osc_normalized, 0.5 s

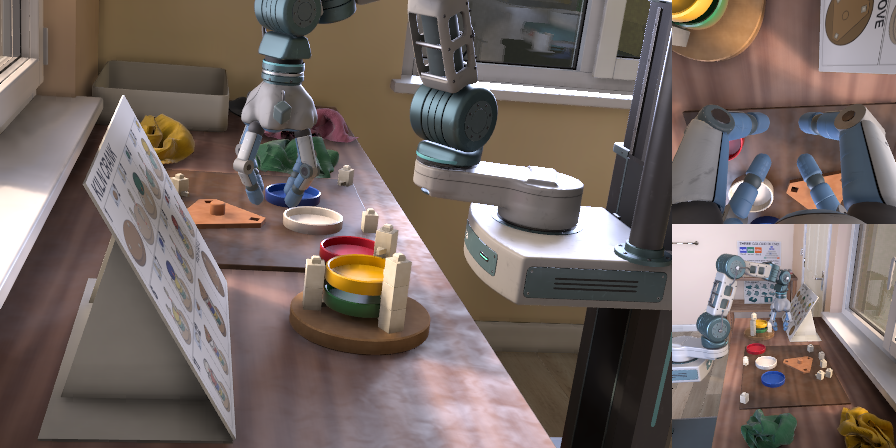R 531 161 127, 0 0 -100, 66 -75 0, 51, tips 0 -35 158, 35 0 157, 0 35 157, -35 0 158. Camera 650 1476 509, -15 -94 -31, -99 13 9

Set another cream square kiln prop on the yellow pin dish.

[0.652, -0.320, -0.159, -0.001, 0.001, -0.425, 0.37, 0.000, 0.000, 0.000, 0.000, 0.000, 0.000, 0.000, 0.000, 0.000, 0.000, 0.000, 0.000]
